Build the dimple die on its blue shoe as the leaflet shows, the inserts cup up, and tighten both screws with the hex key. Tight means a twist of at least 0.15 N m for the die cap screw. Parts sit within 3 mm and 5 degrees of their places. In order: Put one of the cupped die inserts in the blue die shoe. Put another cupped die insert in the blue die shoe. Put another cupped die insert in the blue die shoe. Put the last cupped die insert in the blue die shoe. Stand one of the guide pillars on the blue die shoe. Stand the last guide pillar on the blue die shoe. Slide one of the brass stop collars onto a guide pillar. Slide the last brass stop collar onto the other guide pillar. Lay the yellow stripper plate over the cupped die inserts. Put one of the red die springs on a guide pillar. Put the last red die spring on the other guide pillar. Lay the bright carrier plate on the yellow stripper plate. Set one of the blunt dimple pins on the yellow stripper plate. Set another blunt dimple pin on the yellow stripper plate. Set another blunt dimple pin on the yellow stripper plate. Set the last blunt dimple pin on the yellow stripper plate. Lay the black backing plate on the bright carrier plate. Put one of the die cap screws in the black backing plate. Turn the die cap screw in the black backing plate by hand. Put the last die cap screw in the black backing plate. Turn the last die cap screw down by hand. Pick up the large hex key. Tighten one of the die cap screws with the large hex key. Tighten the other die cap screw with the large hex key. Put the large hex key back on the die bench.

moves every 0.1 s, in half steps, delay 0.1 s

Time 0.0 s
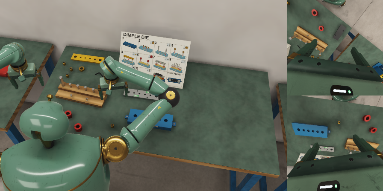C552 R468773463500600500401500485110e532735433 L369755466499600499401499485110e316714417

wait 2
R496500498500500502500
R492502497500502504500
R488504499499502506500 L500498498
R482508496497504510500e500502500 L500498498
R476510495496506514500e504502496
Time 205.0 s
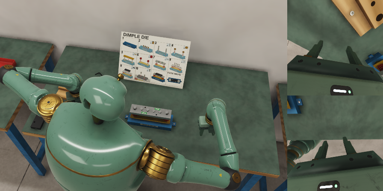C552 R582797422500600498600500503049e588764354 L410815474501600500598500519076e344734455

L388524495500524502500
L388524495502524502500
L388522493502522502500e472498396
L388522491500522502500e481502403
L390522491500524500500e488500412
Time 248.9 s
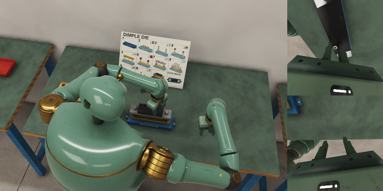C552 R582797422500600498600500503049e588764354 L522806460500600500554500584020e453742481

L498500500500392500500
L500500498500392500500
L500498500500394500500
L502498500500394500500
L500498500500394500500
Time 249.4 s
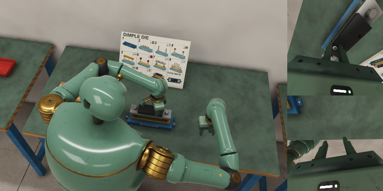C552 R582797422500600498600500503049e588764354 L522806460499600500451500587020e454735481

L500498498500392500500
L500498498500392500500
L500498500500394500500
L498500500500402500500
L498498500500436500500
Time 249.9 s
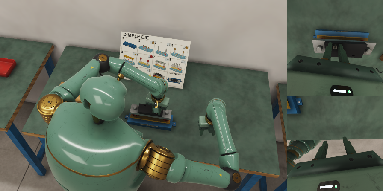C552 R582797422500600498600500503049e588764354 L522806460499600500401499510020e456727479

hold
hold
hold
L500500500500500498489
hold
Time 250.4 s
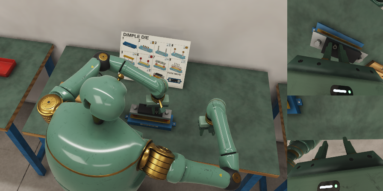C552 R582797422500600498600500503049e588764354 L522806460499600500400499499012e456726479

hold
hold
L498500498500500500497
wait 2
L498500498500546502500
L498500500500590502500
L498500500498610500500
L498500500498610500500
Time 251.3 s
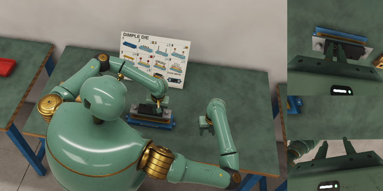C552 R582797422500600498600500503049e588764354 L522806460499600500408499539012e455731480

L498500500500610500500
L498500500500610500500
L498500500500610500500
L498500500500610500500
L496500500500610500500
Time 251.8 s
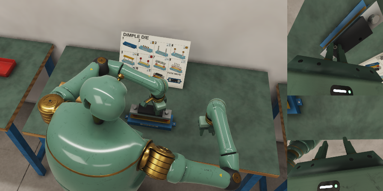C552 R582797422500600498600500503049e588764354 L522806460499600499484500599012e453738481

L496500500500610500500
L496500500500610500500
L496500500500610500500
L496500500500610500500
L496500502500610500500
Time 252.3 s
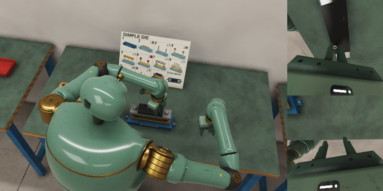C552 R582797422500600498600500503049e588764354 L522806460500600499581501558012e452745480

L496500502500610500500
L496500502500610500500
L496500502502610500500
L496502502502610500500e499530492
L496502502500610500500
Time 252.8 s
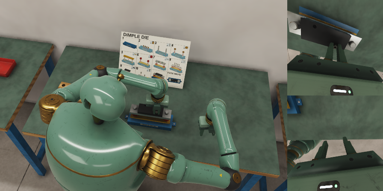C552 R582797422500600498600500503049e588764354 L522806460500600500592500462012e452752479

L496502502500610500500
L496502500500610500500
L496502502500610500500
L496502502500610502500
L496502502500610502500
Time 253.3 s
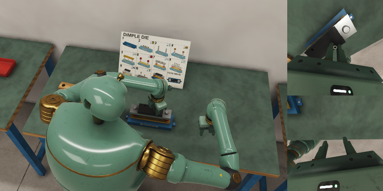C552 R582797422500600498600500503049e588764354 L522806460500600499527499404012e451758477

L496502502500610500500e502528486
L496502500500602500500
L496502500500564500500
L498502500500524500510
hold
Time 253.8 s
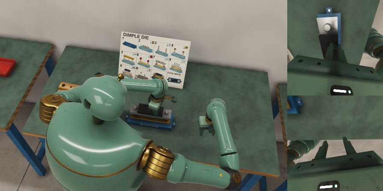C552 R582797422500600498600500503049e588764354 L522806460500600500450500413014e451763474

hold
hold
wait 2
L487480505500494500500
L471462511500486500505
L439464523500470500500
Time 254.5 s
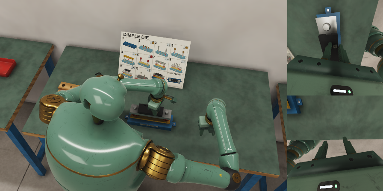C552 R582797422500600498600500503049e588764354 L519802461500600500454500411026e449760477

L410484532500456502500
L397494538500448502500
L395498540498446500500
L395500538498448500500
L395504538500448502500e391494518
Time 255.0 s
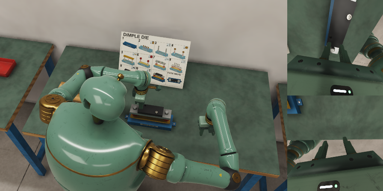C552 R582797422500600498600500503049e588764354 L497800470501600500491500400027e424756488

L395508538500446502500
L395512540500446502500
L395516540498448502500
L397518538498448502500
L397524538500448500500
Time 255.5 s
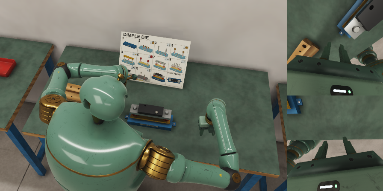C552 R582797422500600498600500503049e588764354 L470803481500600499538499407027e395754488

L399528539500448500500
L399530537500448502500
L401532537500448502500
L403536537502448500500
L403538537502450500500
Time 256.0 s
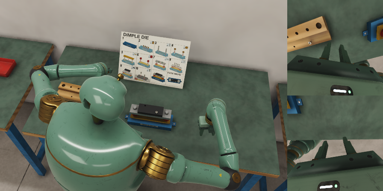C552 R582797422500600498600500503049e588764354 L444811491500600499576499435027e370751478

L408538534500452500500
L416534533500456500500
L435528527502464500500
L454520517502474502500
L475510509
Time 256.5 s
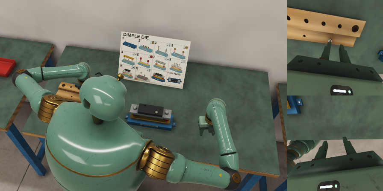C552 R582797422500600498600500503049e588764354 L423821500501600500595499470027e358747470

L492502503500496500500
hold
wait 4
L500498498
hold
hold
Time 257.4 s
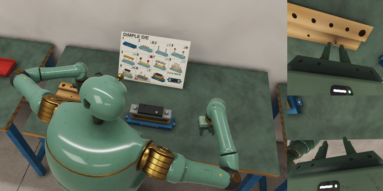C552 R582797422500600498600500503049e588764354 L421821500500600500596500473027e357747470

L500500500
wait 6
L500518498
L500536498
L500538498
L500528500
